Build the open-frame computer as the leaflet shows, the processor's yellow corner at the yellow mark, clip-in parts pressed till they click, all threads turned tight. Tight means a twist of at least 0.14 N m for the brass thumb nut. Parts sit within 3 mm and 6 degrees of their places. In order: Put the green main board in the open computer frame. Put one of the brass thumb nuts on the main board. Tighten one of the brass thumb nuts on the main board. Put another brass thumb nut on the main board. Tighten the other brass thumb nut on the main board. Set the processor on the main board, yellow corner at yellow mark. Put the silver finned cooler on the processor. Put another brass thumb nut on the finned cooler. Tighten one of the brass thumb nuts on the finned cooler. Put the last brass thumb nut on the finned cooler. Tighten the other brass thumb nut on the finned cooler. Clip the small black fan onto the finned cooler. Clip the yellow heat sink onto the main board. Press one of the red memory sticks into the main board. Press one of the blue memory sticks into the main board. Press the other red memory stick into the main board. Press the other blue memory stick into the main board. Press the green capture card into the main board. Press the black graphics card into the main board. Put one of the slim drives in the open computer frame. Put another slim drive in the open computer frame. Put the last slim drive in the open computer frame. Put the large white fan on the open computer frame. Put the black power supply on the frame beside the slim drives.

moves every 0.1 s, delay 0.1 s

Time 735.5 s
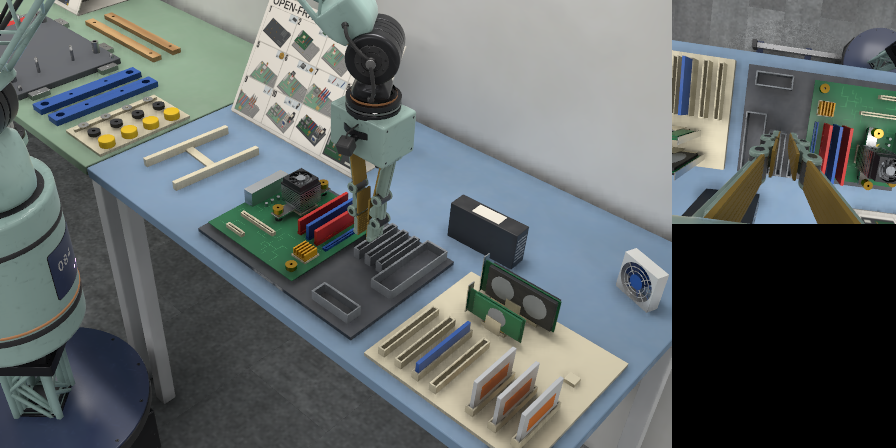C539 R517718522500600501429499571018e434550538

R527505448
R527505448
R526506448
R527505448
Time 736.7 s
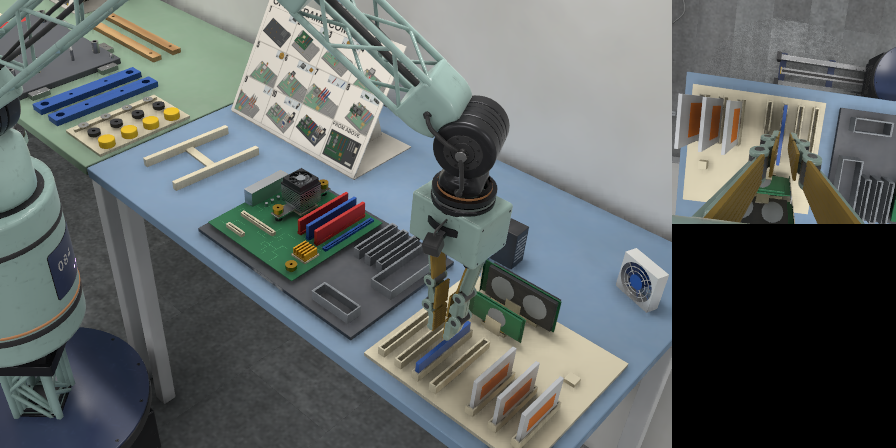C539 R545723468499600501429499571018e453576506

R500500500
hold
hold
hold
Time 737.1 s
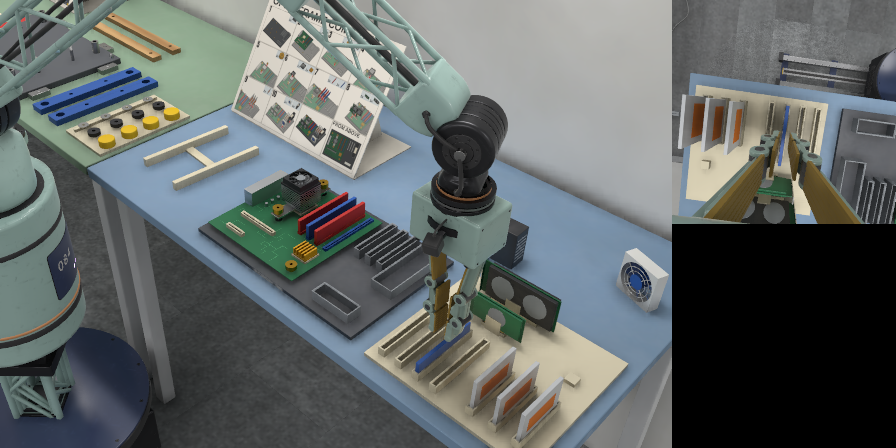C539 R545723468500600500429500571018e453575507

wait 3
R501503500
R501507500
R501512500
R500515500
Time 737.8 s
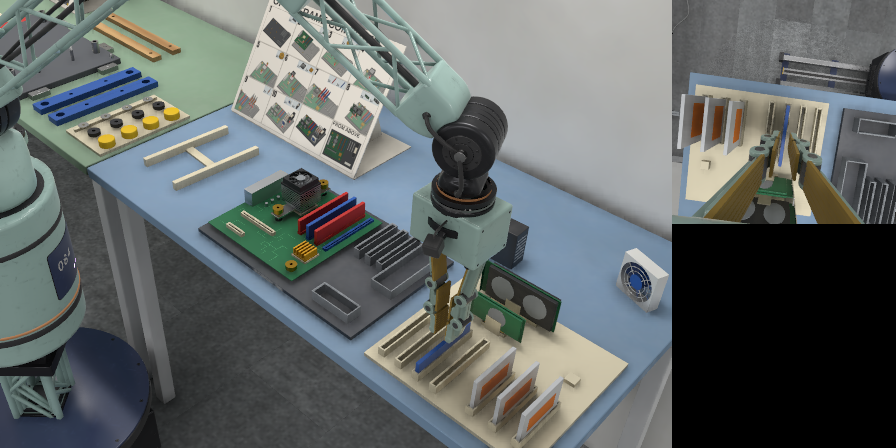C539 R545724468500600500429500571018e453576507

R500517500500501500500
R500515500
R500510500
R500505500
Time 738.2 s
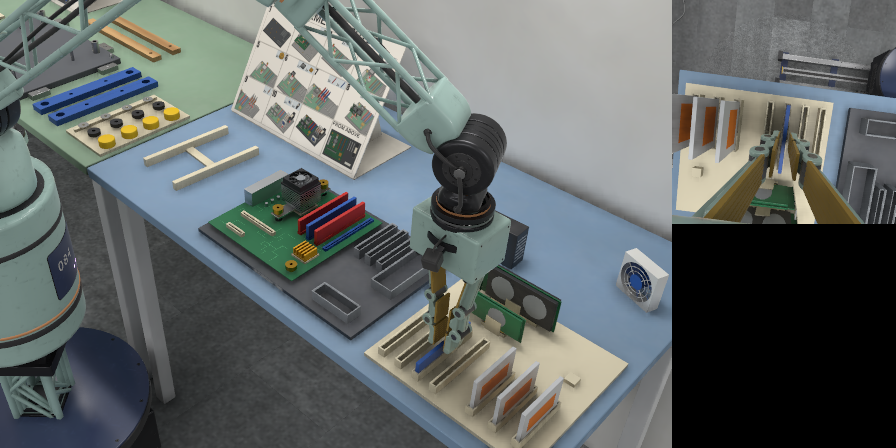C539 R545730468500600500430500571018e455579506

hold
hold
R500500500500500500482
R500500500
hold
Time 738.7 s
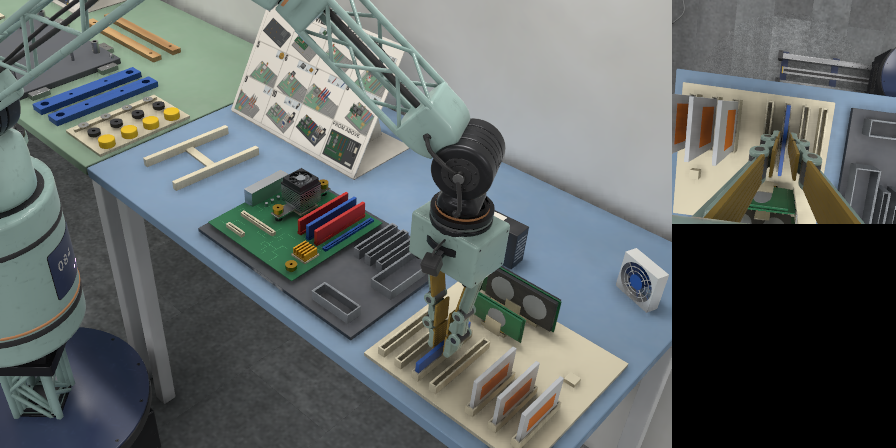C539 R545732468500600500430500571018e456580505

hold
hold
hold
hold
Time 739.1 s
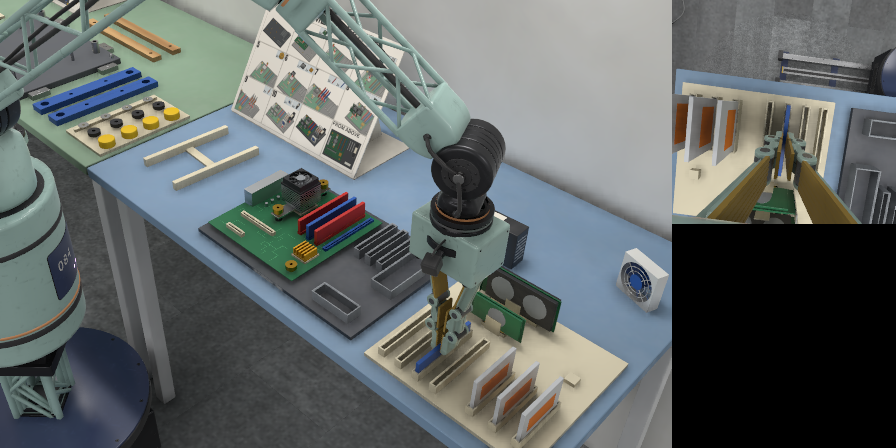C539 R545732468500600500430500571006e456580505

hold
R500496500
R500491500
R500483500
R499478502
R496476509
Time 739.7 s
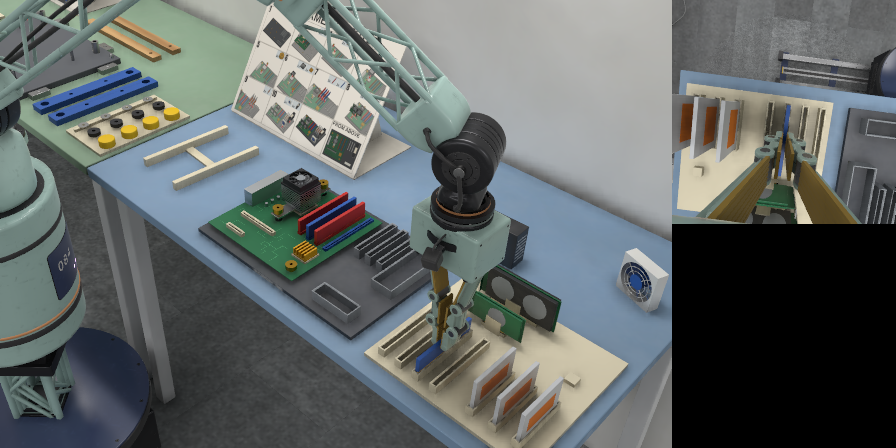C539 R545728468500600500430500571006e454578506

R491479517
R485486529
R480492539
R477498546
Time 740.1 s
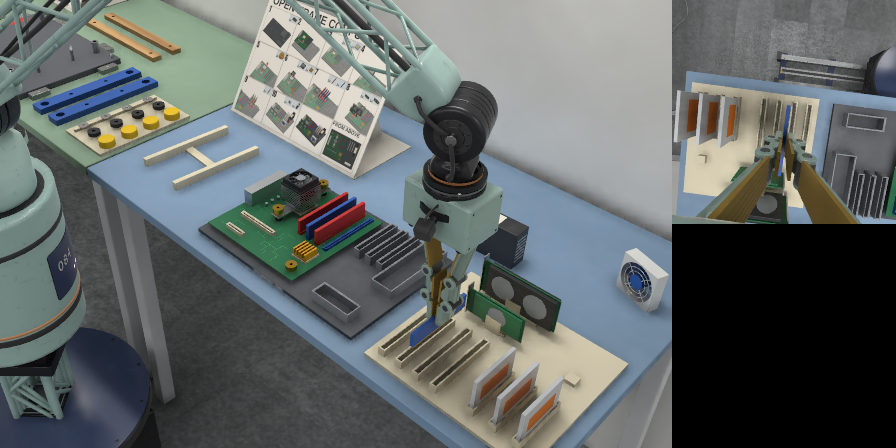C539 R542720475501600500430501571006e449570511

R474500549501499501500
R473501551
R473500551
R474500551
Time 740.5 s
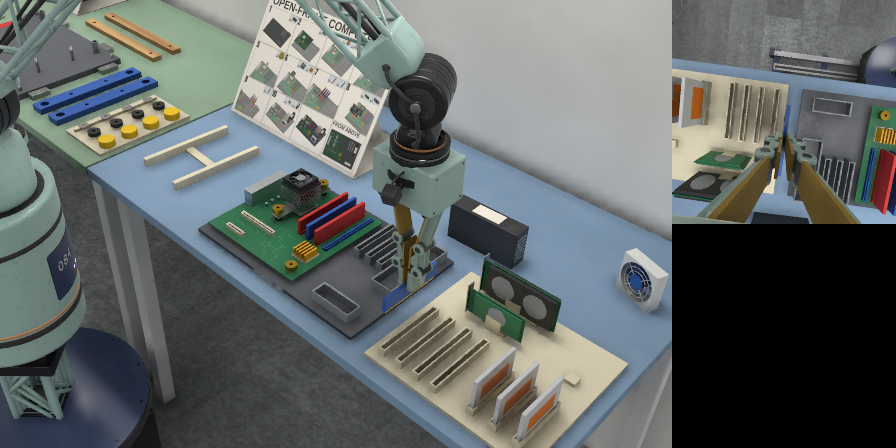C539 R531720495502600499430502571006e443560523

R474501551
R474501550
R474502551
R474502551
